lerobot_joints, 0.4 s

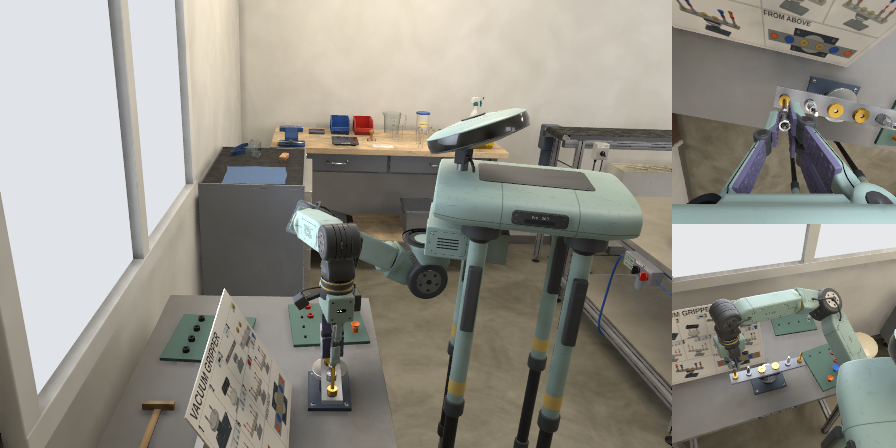R joints -20 116 -75 92 -63 103 93, 374 462 200, 0 0 -100, 44 -90 0, 11. Torso joints 616. Base. Camera 183 1428 860, 19 -91 -36, -98 -21 4
{"j1.pos": -20.3, "j2.pos": 116.0, "j3.pos": -74.7, "j4.pos": 92.0, "j5.pos": -62.9, "j6.pos": 102.9, "j7.pos": 92.8, "grip.pos": 9, "t1.pos": 615.7, "forward.pos": 0.0, "left.pos": 0.0, "turn_left.pos": 0.0}

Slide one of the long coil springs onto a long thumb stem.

{"j1.pos": -19.3, "j2.pos": 113.3, "j3.pos": -77.2, "j4.pos": 96.3, "j5.pos": -65.2, "j6.pos": 99.2, "j7.pos": 94.2, "grip.pos": 0, "t1.pos": 615.7, "forward.pos": -0.1, "left.pos": -0.1, "turn_left.pos": 0.0}
